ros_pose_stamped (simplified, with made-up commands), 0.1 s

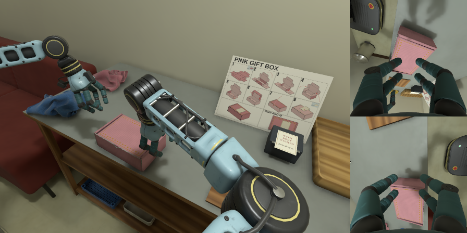R 499 -35 165, 28 -1 -96, -96 6 -28, 44, tips 19 -30 132, 19 30 131, -19 30 131, -19 -31 131. L 511 246 186, 15 -40 -91, 93 37 0, 26, tips 18 21 131, 19 -21 131, -19 -21 131, -19 21 131. Base. Camera 151 -272 614, 68 38 -63, 52 -85 5
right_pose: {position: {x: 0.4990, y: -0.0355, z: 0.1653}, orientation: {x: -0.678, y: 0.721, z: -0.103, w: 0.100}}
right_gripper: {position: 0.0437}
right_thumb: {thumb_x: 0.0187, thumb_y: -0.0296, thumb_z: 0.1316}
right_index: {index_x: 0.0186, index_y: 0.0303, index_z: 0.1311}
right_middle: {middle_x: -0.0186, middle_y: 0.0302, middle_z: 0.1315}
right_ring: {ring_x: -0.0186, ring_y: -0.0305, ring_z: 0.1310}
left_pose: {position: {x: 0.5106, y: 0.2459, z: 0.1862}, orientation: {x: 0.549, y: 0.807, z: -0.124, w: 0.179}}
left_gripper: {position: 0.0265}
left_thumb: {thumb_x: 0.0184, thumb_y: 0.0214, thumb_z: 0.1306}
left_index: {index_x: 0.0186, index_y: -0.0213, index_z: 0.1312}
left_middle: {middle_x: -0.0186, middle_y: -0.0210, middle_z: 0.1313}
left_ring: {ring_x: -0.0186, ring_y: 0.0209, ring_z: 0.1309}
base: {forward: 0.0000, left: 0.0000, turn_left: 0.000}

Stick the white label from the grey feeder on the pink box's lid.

right_pose: {position: {x: 0.5438, y: -0.0975, z: 0.1650}, orientation: {x: -0.674, y: 0.712, z: -0.139, w: 0.139}}
right_gripper: {position: 0.0246}
right_thumb: {thumb_x: 0.0187, thumb_y: -0.0210, thumb_z: 0.1315}
right_index: {index_x: 0.0186, index_y: 0.0211, index_z: 0.1310}
right_middle: {middle_x: -0.0186, middle_y: 0.0214, middle_z: 0.1313}
right_ring: {ring_x: -0.0186, ring_y: -0.0194, ring_z: 0.1310}
left_pose: {position: {x: 0.5107, y: 0.2445, z: 0.1865}, orientation: {x: 0.549, y: 0.807, z: -0.124, w: 0.179}}
left_gripper: {position: 0.0264}
left_thumb: {thumb_x: 0.0184, thumb_y: 0.0221, thumb_z: 0.1305}
left_ring: {ring_x: -0.0186, ring_y: 0.0207, ring_z: 0.1314}
base: {forward: -0.0001, left: 0.0003, turn_left: 0.000}
